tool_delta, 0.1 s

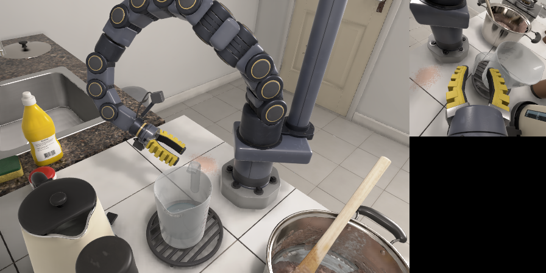R -47 449 527, 85 44 -30, -26 -14 -96, 36. Camera 608, 3 60 80, 100 -5 0

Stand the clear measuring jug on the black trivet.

R525504470500493500534
